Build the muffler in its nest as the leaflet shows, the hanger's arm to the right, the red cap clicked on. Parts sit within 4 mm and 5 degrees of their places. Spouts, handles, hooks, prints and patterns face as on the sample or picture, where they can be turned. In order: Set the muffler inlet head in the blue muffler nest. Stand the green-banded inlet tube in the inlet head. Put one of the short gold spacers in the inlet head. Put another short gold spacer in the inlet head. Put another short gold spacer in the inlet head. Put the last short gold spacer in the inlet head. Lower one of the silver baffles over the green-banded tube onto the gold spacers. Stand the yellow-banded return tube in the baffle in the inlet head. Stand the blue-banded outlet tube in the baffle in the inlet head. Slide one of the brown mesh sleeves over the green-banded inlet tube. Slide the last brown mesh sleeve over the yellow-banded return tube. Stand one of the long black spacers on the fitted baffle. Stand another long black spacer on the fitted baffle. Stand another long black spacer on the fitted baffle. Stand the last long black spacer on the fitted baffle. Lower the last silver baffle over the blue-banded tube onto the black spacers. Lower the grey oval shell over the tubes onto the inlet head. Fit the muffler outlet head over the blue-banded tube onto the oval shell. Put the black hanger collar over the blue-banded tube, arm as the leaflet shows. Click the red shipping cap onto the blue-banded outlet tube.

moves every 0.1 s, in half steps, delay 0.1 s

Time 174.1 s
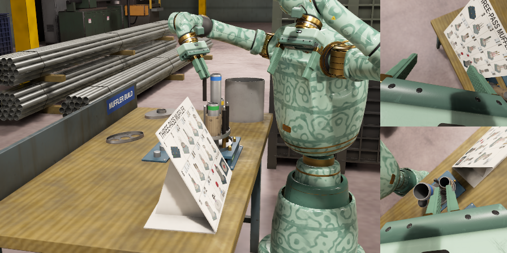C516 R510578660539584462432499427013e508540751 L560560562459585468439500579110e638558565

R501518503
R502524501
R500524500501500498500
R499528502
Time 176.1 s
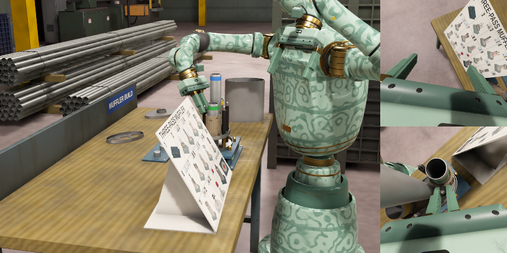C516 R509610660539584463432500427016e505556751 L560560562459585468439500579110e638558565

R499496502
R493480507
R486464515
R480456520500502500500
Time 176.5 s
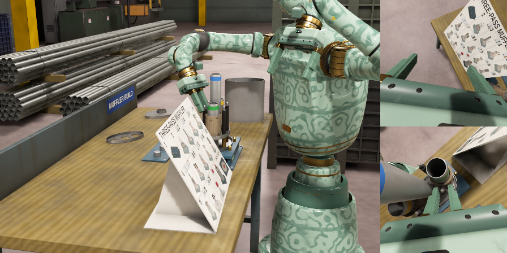C516 R508607661539584463432499427020e505555752 L560560562459585468439500579110e638558565

R474458526500508500500
R458476535503522499500
R442498546504538498500
R429516559502546497500
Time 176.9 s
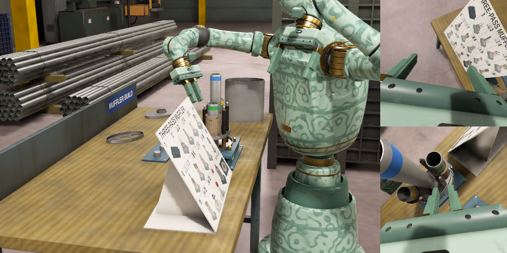C516 R500600668535585460424500435020e505551757 L560560562459585468439500579110e638558565

R423524565502548497500
R416528568502550497500
R417530566502548497500
R419534567503548495500e510510544
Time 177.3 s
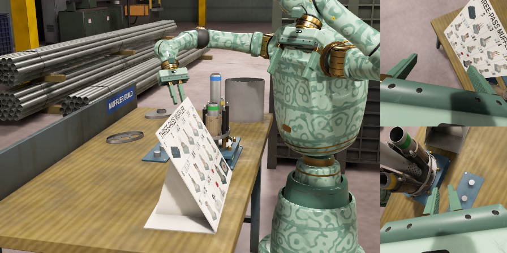C516 R483606681521584450406504467020e506554771 L560560562459585468439500579110e638558565

R419536567504548493500
R423538565504548491500
R423546565502552489500
R422550562500552493500
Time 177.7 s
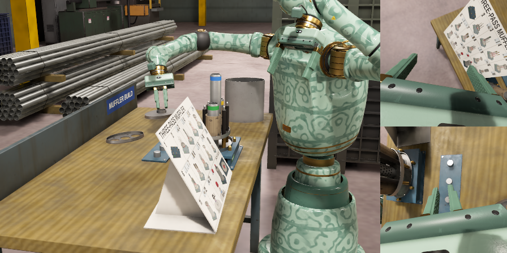C516 R466614695508585447401511502020e508557779 L560560562459585468439500579110e638558565

R423552560500550496500
R425556561499548497500
R426556560499548497500
R426556560499552497500
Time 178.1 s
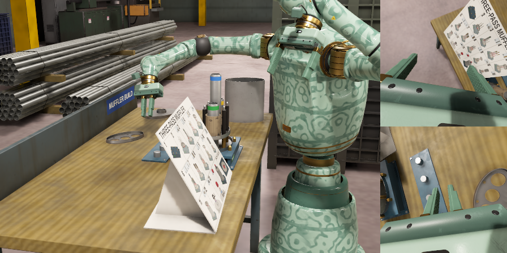C516 R450626709492584447409515538020e509564783 L560560562459585468439500579110e638558565

R432556554499550497500
R449548543500544500500
R467534526500532500500
R485516512500518500500
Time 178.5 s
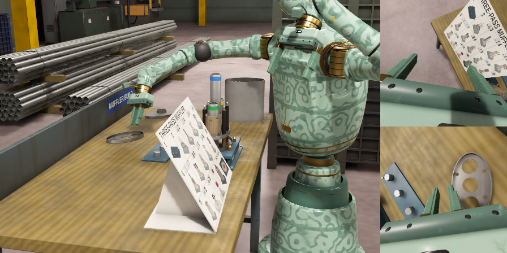C516 R437637719476584452427517566020e510570782 L560560562459585468439500579110e638558565

R496504502
hold
hold
R503510499500500500496
R503520499502500501500
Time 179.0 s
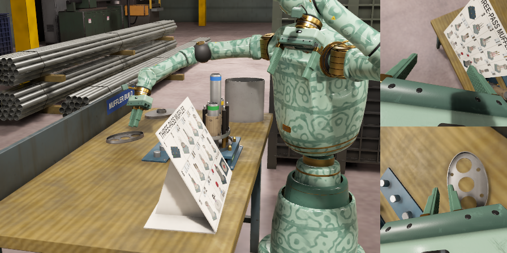C516 R435638720474584453430517570020e509571782 L560560562459585468439500579110e638558565

R502524501
R500524500
R501530498
R503538499
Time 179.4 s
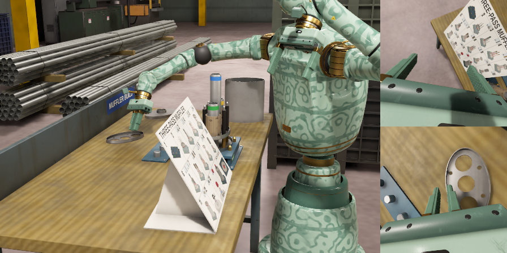C516 R436643720474584454430516570016e509573781 L560560562459585468439500579110e638558565

R502534501
R501526503
R502514501
hold
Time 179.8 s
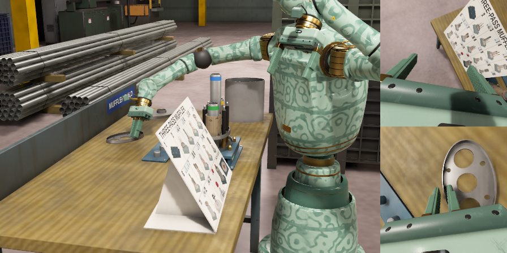C516 R436650720474585453430517570016e509578779 L560560562459585468439500579110e638558565

hold
R500500500500500500484
hold
hold
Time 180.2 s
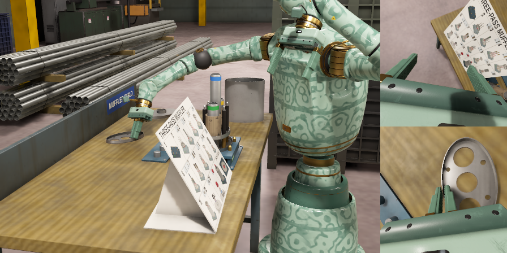C516 R436651720474584453430517570002e509578778 L560560562459585468439500579110e638558565

hold
R502496501
R503482499
R505462496500498500500
R520444487500494500500
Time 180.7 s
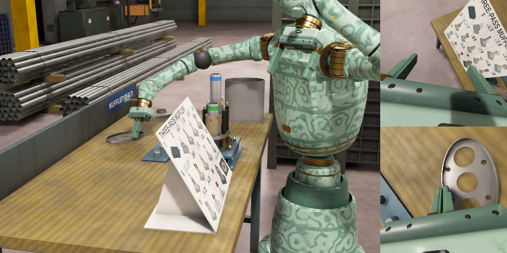C516 R436650720474585453430517570002e510577779 L560560562459585468439500579110e638558565

R542434479502492501500e504448531
R557426470501492503500e506438535
R566420464499490502500e511444535
R570420462500490500500
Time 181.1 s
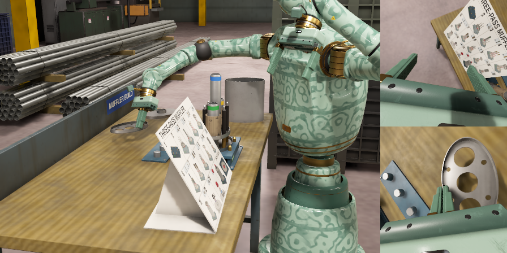C516 R443637716475585453427516566002e511567785 L560560562459585468439500579110e638558565

R571420460500490500500
R571422460500488500500
R571420460498488499500
R571422460498488499500
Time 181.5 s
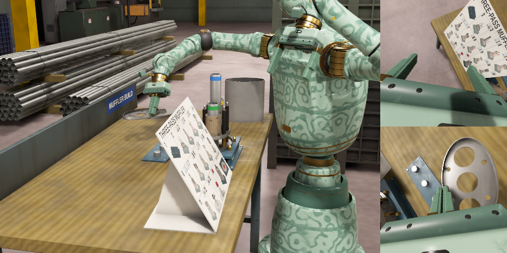C516 R458621707479584451422516561002e513557791 L560560562459585468439500579110e638558565

R572422458500488500500
R574422459500488500500
R574422459500486500500
R575424458498484499500e502458489
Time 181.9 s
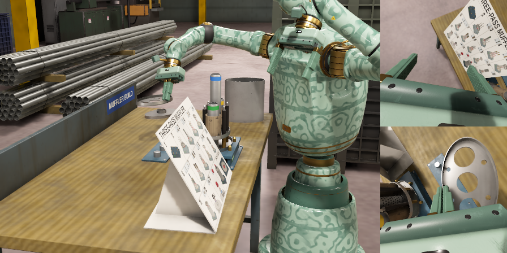C516 R473605699483584449418516554002e515550792 L560560562459585468439500579110e638558565

R575424458498482499500
R576424459500482500500
R575426458500484500500
R575426458500484500500
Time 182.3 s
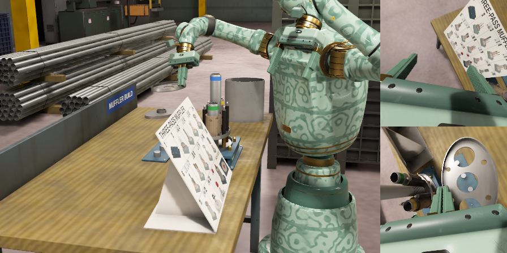C516 R489589690489584447412516544002e516541789 L560560562459585468439500579110e638558565

R574424459500486500500
R575428460500486500500
R579432458498486499500
R581440455498486499500
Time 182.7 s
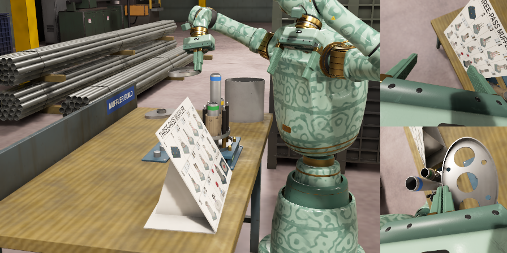C516 R505574682495585447408517535002e516533783 L560560562459585468439500579110e638558565

R585450452500484500500e506456454
R584476454500482500500
R576500459497480501500
R556520472497482501500
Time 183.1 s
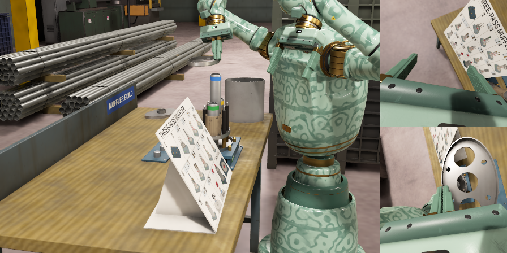C516 R523564672501585447404517524002e517525773 L560560562459585468439500579110e638558565

R534526484500488500500
R517520492500494500500
hold
hold
